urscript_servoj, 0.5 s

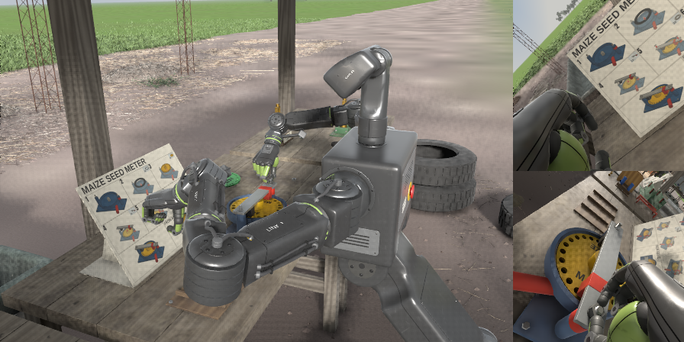R joints 101 71 -110 85 136 -74 -85, 435 -346 100, 0 8 -100, 2 100 8, 5, tips 18 32 106, 18 60 107, 7 44 66, -10 40 59, -21 39 53. L joints 93 74 -82 135 53 -71 61, 453 249 202, 26 2 -96, -96 10 -26, 15, tips 17 -26 106, 17 -69 108, 6 -43 74, -10 -40 66, -22 -39 60. Torso joints 379. Base. Camera -180 1049 714, 40 -85 -35, -91 -42 -2
servoj([1.7552, 1.2375, -1.9130, 1.4865, 2.3814, -1.2848, -1.4898]) # right
rq_move(243) # right
set_thumb([0.018, 0.032, 0.106]) # right
set_index([0.018, 0.060, 0.107]) # right
set_middle([0.007, 0.044, 0.066]) # right
set_ring([-0.010, 0.040, 0.059]) # right
set_little([-0.021, 0.039, 0.053]) # right
servoj([1.6178, 1.2896, -1.4244, 2.3582, 0.9186, -1.2310, 1.0641]) # left
rq_move(214) # left
set_thumb([0.017, -0.026, 0.106]) # left
set_index([0.017, -0.069, 0.108]) # left
set_middle([0.006, -0.043, 0.074]) # left
set_ring([-0.010, -0.040, 0.066]) # left
set_little([-0.022, -0.039, 0.060]) # left
set_torso([0.379])
set_base([0.000, 0.000, 0.0000])

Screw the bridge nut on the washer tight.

servoj([1.8053, 1.5245, -1.9176, 1.9450, 1.7687, -0.7633, -0.3572]) # right
rq_move(255) # right
set_thumb([0.018, 0.041, 0.102]) # right
set_index([0.020, 0.049, 0.102]) # right
set_middle([0.007, 0.045, 0.062]) # right
set_ring([-0.010, 0.041, 0.057]) # right
set_little([-0.021, 0.040, 0.052]) # right
servoj([1.6169, 1.2875, -1.4252, 2.3552, 0.9182, -1.2306, 1.0635]) # left
set_ring([-0.010, -0.041, 0.065]) # left
set_little([-0.021, -0.039, 0.059]) # left
set_base([0.000, 0.000, -0.0001])
